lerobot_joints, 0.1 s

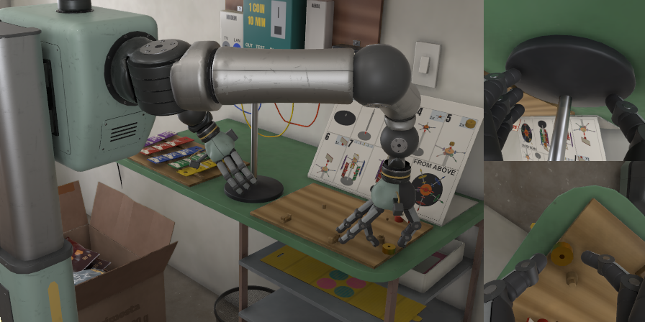R joints 103 63 -125 93 -66 4 -12, 500 -449 38, 0 0 -100, -65 76 0, 38, tips 0 -29 145, 23 102 130, 0 27 146, -23 103 129. L joints 82 38 -110 112 -29 -24 15, 528 11 37, 37 -49 -79, 71 70 -11, 95, tips 0 57 145, 23 -56 147, 0 -55 147, -23 -55 147. Torso joints 743. Base. Camera -553 -1020 682, 67 65 -37, 70 -72 0
{"right_j1.pos": 102.8, "right_j2.pos": 63.0, "right_j3.pos": -124.9, "right_j4.pos": 93.1, "right_j5.pos": -66.1, "right_j6.pos": 4.4, "right_j7.pos": -11.6, "right_grip.pos": 30, "right_thumb_x.pos": 0.0, "right_thumb_y.pos": -29.3, "right_thumb_z.pos": 144.8, "right_index_x.pos": 23.0, "right_index_y.pos": 101.7, "right_index_z.pos": 130.1, "right_middle_x.pos": 0.0, "right_middle_y.pos": 26.8, "right_middle_z.pos": 146.2, "right_ring_x.pos": -23.0, "right_ring_y.pos": 103.0, "right_ring_z.pos": 128.7, "left_j1.pos": 82.0, "left_j2.pos": 38.1, "left_j3.pos": -110.3, "left_j4.pos": 112.1, "left_j5.pos": -29.2, "left_j6.pos": -23.7, "left_j7.pos": 15.5, "left_grip.pos": 75, "left_thumb_x.pos": 0.0, "left_thumb_y.pos": 57.4, "left_thumb_z.pos": 144.8, "left_index_x.pos": 23.0, "left_index_y.pos": -55.7, "left_index_z.pos": 146.9, "left_middle_x.pos": 0.0, "left_middle_y.pos": -55.3, "left_middle_z.pos": 147.1, "left_ring_x.pos": -23.0, "left_ring_y.pos": -55.3, "left_ring_z.pos": 147.1, "t1.pos": 742.6, "forward.pos": 0.0, "left.pos": 0.0, "turn_left.pos": 0.0}

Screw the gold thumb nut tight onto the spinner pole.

{"right_j1.pos": 101.4, "right_j2.pos": 62.6, "right_j3.pos": -124.9, "right_j4.pos": 92.4, "right_j5.pos": -64.7, "right_j6.pos": 4.1, "right_j7.pos": -11.8, "right_grip.pos": 30, "right_thumb_x.pos": 0.0, "right_thumb_y.pos": -29.4, "right_thumb_z.pos": 145.2, "right_index_x.pos": 23.0, "right_index_y.pos": 103.0, "right_index_z.pos": 129.2, "right_middle_x.pos": 0.0, "right_middle_y.pos": 27.1, "right_middle_z.pos": 146.1, "right_ring_x.pos": -23.0, "right_ring_y.pos": 102.8, "right_ring_z.pos": 128.5, "left_j1.pos": 81.4, "left_j2.pos": 38.2, "left_j3.pos": -110.4, "left_j4.pos": 111.2, "left_j5.pos": -28.8, "left_j6.pos": -22.1, "left_j7.pos": 15.4, "left_grip.pos": 74, "left_thumb_x.pos": 0.0, "left_thumb_y.pos": 55.7, "left_thumb_z.pos": 145.2, "left_index_x.pos": 23.0, "left_index_y.pos": -54.9, "left_index_z.pos": 147.3, "left_middle_x.pos": 0.0, "left_middle_y.pos": -55.6, "left_middle_z.pos": 147.0, "left_ring_x.pos": -23.0, "left_ring_y.pos": -55.6, "left_ring_z.pos": 147.0, "t1.pos": 742.0, "forward.pos": 0.0, "left.pos": 0.2, "turn_left.pos": 0.0}
